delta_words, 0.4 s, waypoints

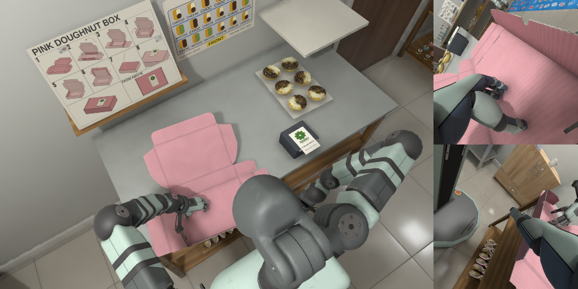R 200 1152 328, 13 99 4, -93 14 -34, 25, tips 47 87 62, 22 121 81, 4 129 86, -14 121 82. L -160 1168 366, -13 99 -6, -88 -15 -44, 64, tips 12 -3 105, 17 -79 105, 4 -80 104, -10 -76 102. Base. Camera 1987, -6 86 50, 100 7 0

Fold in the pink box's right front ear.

R left 36 up 1 away 27 ccw 6 close 1t500500500i500500500m500500500r500500500 L left 42 down 5 near 13 tipnear 1 ccw 7 tipleft 1 close 3t500500500i499501500m499505502r500499500 B500500500
